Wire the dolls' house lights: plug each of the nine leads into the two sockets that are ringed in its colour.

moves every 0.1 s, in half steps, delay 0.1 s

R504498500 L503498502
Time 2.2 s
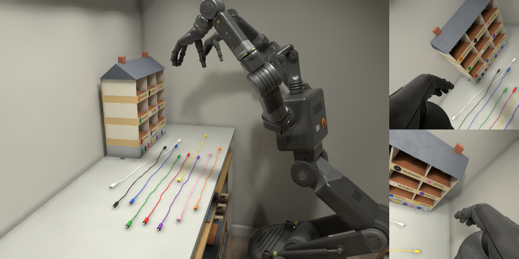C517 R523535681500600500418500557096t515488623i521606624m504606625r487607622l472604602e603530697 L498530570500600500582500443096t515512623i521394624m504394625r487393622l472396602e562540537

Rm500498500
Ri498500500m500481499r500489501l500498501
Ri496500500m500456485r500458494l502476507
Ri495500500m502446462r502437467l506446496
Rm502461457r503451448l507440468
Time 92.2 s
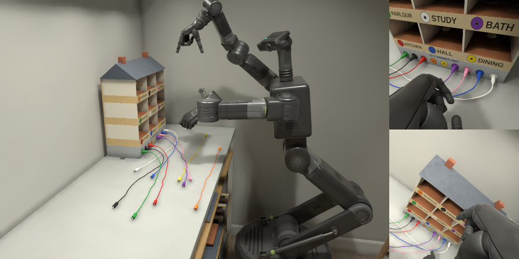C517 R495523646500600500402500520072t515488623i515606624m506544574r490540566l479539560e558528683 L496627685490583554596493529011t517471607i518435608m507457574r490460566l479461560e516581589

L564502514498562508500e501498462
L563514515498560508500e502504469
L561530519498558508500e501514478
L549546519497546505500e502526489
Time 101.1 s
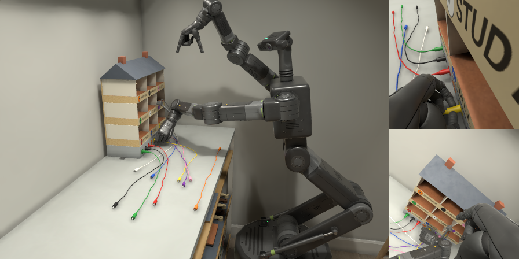C517 R495523646501600500402501520072t515488623i515606624m506544574r490540566l479539560e558528683 L449643667452585523517483597001t514464605i518441609m507455563r490457556l478458551e522591618

L515480495t500502500i500498500
L526460487500506500500t500503500i500497500
L536450477497522501500t501506500i499493499m500501505r500500503l500501501
L542454467496540502500t502505501i499495499m500501506r500502506l500502505
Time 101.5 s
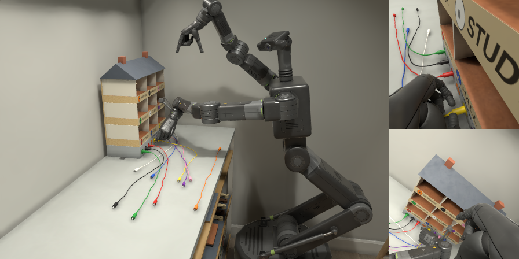C517 R495523646500600500402500520072t515488623i515606624m506544574r490540566l479539560e558528683 L453637665453585526522483596007t514468605i518437609m507456564r490457557l478459551e519588609

L543460462495554504500t502503501m500500506r500504505l500501504e478476379
L542466459494560503500t502501501m499500506r500502505l500501503e487474379
L545466459492560502500m499500505r500500503l501502503e497472385
L547460455494560503500r500499503l501501503e508474382
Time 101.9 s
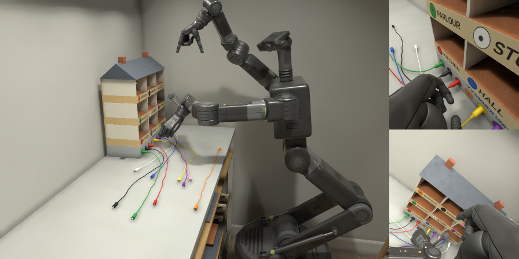C517 R495523645500600500402500520072t515488623i515606624m506544574r490540566l479539560e558528683 L462630657463585538557488581011t517471606i517435608m506457572r490459563l478461556e516584585

L554444443494560503500m500500502r500500502e518468372
L562436429492556502500l500500502e530464367
L565426420490548501500r500501501e540460375
L567420416490540501500l500500501e549458383
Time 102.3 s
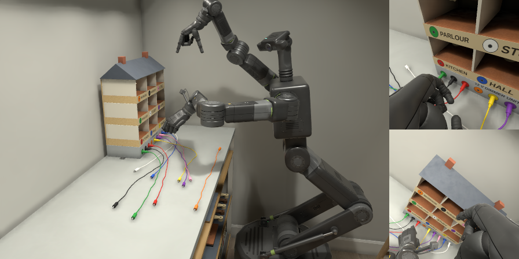C517 R495523645500600500402500520072t515488623i515606624m506544574r490540566l479539560e558528683 L475617642479587545585494552011t517471606i517434608m506457574r490460566l479462559e522576559

L565420415491534499500
L566418413491530499500
L563420414491528499500
L565418415491530499500
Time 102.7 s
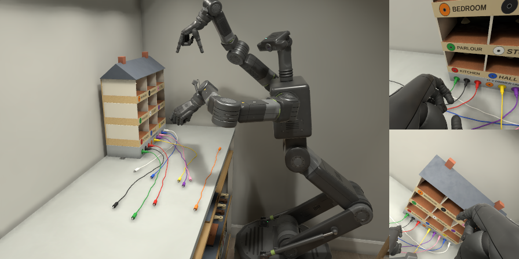C517 R495523645500600500402500520072t515488623i515606624m506544574r490540566l479539560e558528683 L486603626486589543593497536011t517471606i517434608m506457574r490460566l479461559e534570538

L565420415491530499500
L563418414491530499500
L563418414491528499500
L563418414491530499500
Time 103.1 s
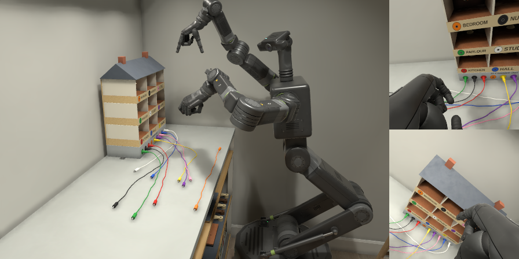C517 R495523645500600500402500520072t515488623i515606624m506544574r490540566l479539560e558528684 L499588609494592540599500516011t517471606i517434608m506457574r490460566l479461559e551568523

L565418415491530499500
L564416412491530499500
L566416413491530499500
L562418416491528499500
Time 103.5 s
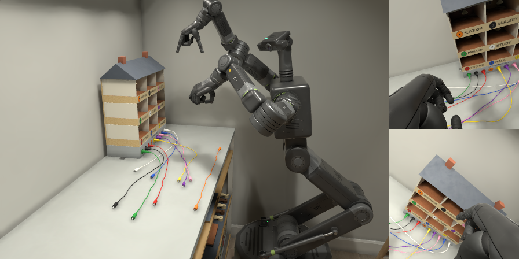C517 R495523645500600500402500520072t515488623i515606624m506544574r490540566l479539560e557528684 L514570589501594534600501494011t517471606i517434608m506457574r490460566l479461559e566570514

L558424423491526499500
L552432433491524499500
L533456459496516500500
L514480483
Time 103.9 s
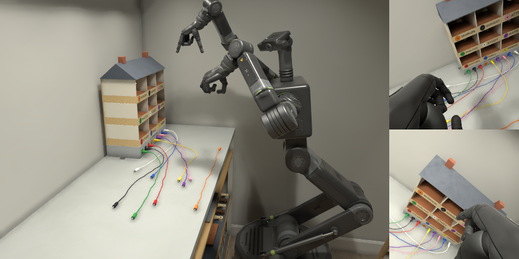C517 R495523645500600500402500520072t515488623i515606624m506544574r490540566l479539560e557528684 L522560577505596529598501480011t517471606i517434608m506457574r490460566l479461559e571571512

hold
hold
hold
hold
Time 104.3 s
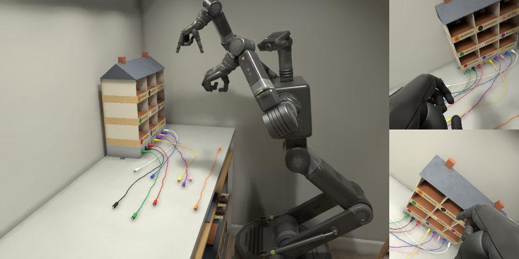C517 R495523646500600500402500520072t515488623i515606624m506544574r490540566l479539560e557528684 L522560577505595529598500480011t517471606i517434608m506457574r490460566l479461559e571571512

hold
L501496505
hold
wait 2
B500501499
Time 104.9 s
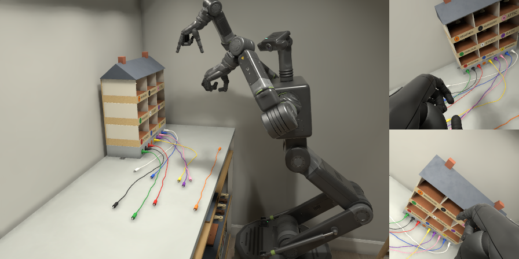C517 R495523646500600500402500520072t515488623i515606624m506544574r490540566l479539560e557528684 L522560577506595529598500480011t517471606i517434608m506457574r490460566l479461559e571570512

B499505493
L502498501 B496513481
B494522468
B492532455
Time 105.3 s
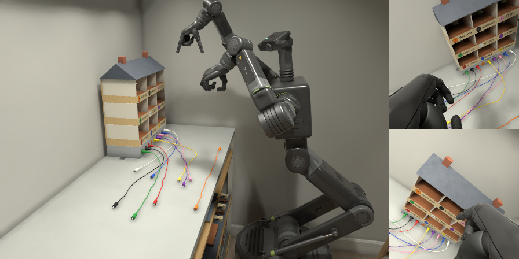C517 R496523648500600500403501525072t515488623i515606624m506544574r490540566l479539560e560528681 L519559578507596529597500475011t517471606i517434608m506457574r490460566l479461559e565571509

B491540444
B489546435
B489550428
B489552425
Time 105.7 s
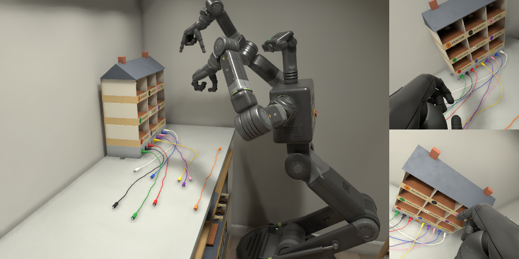C517 R499523650500600500409500542072t515488623i515606624m506544574r490540566l479539560e569528672 L509560578512595527591500458011t517471606i517434608m506457574r490460566l479461559e541571503

B489553424
B488552425
B489548430
B490544437
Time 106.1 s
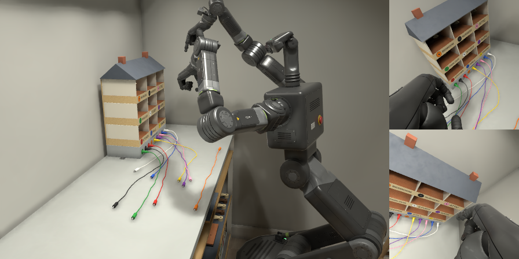C517 R504523654500600500423500563072t515488623i515606624m506544574r490540566l479539560e576528661 L496560582519595523578500437011t517471606i517434608m506457574r490460566l479461559e512570502

B491538445
B493530456
B495522468
B496513481
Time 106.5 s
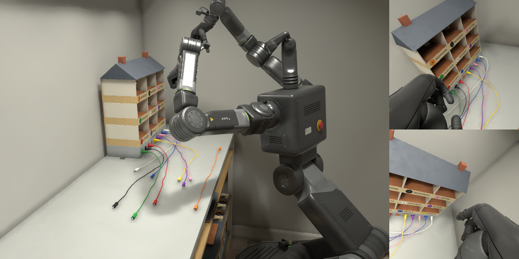C517 R507523656500600500430500572072t515488623i515606624m506544574r490540566l479539560e580528654 L490560585521595521570500428011t517471606i517434608m506457574r490460566l479461559e494570504

hold
hold
hold
hold
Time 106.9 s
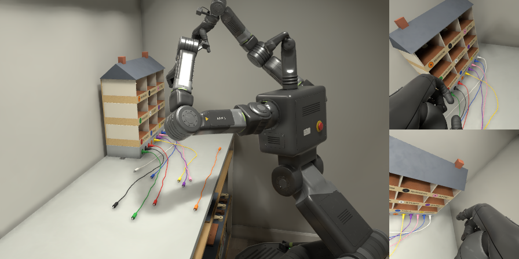C517 R508523657500600500431500573072t515488623i515606624m506544574r490540566l479539560e580528653 L491559586521596521569500428011t517471606i517434608m506457574r490460566l479461559e492570504

hold
hold
hold
hold
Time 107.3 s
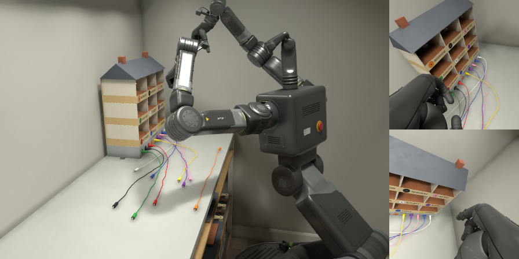C517 R507523656500600500431500572072t515488623i515606624m506544574r490540566l479539560e580528652 L490560585521595521569500428011t517471606i517434608m506457574r490460566l479461559e493570504

R506498501
R505492499e506488494 L503492499
R505480496e515468490 L504480498e498494503
R506468497502500501500e522450485 L505468496e496484507
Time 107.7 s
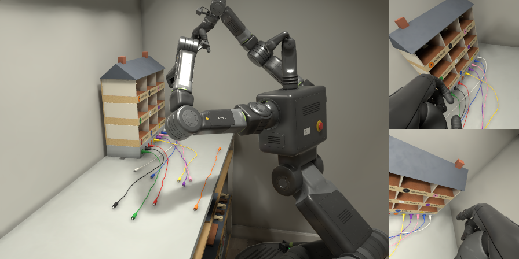C517 R507521656500600500431500573072t515488623i515606624m506544574r490540566l479539560e581526652 L490558585521595521569501428011t517471606i517434608m506457574r490460566l479461559e492569504

R506460497e523442483 L505462499e496476507
R506458501e521442480 L504458500e499470506
R503458502e517442478 L503458502e499470506
R501468503e516448477 L502464501e498476508
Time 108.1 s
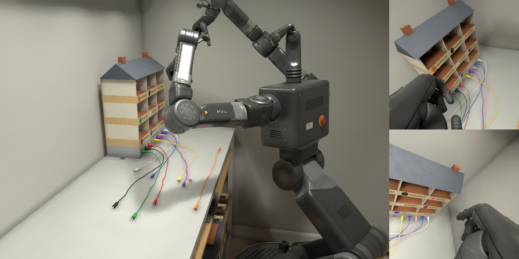C517 R508512656500600501431500573072t515488623i515606624m506544574r490540566l479539560e586514648 L491549585521595521569501428011t517471606i517434608m506457574r490460566l479461559e491564507

R499476502e513458477 L501474503e494486510
R500486504e507474483 L500486504e492498514
Re502490489 Le494506510
R502500504498500499500
